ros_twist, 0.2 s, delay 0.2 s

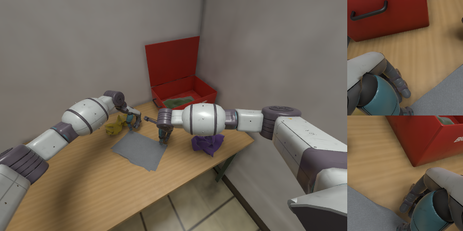R 595 -52 851, -21 27 -94, 80 -51 -33, 21, tips 21 37 153, 30 79 154, 6 79 154. L 743 125 851, -30 20 -93, -61 71 34, 18, tips 21 -39 153, 30 -77 154, 6 -78 154. Base. Head -12 45. Camera 115 -17 1546, 69 -15 -71, -21 -98 0

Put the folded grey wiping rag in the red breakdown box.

right_twist: {linear: {x: 0.007, y: -0.007, z: 0.061}, angular: {x: -0.18, y: -0.22, z: -0.02}}
right_gripper: {position: 0.031}
right_thumb: {thumb_x: 0.000, thumb_y: -0.006, thumb_z: 0.000}
right_index: {index_x: 0.000, index_y: 0.011, index_z: 0.000}
right_middle: {middle_x: 0.000, middle_y: 0.006, middle_z: 0.000}
left_twist: {linear: {x: 0.006, y: -0.009, z: 0.058}, angular: {x: -0.17, y: -0.22, z: 0.00}}
left_gripper: {position: 0.030}
left_thumb: {thumb_x: 0.002, thumb_y: 0.010, thumb_z: 0.000}
left_index: {index_x: 0.000, index_y: -0.011, index_z: 0.000}
left_middle: {middle_x: 0.000, middle_y: -0.011, middle_z: 0.000}
cmd_vel: {linear: {x: 0.000, y: 0.000}, angular: {z: 0.00}}
head: {pan: 0.00, tilt: 0.00}
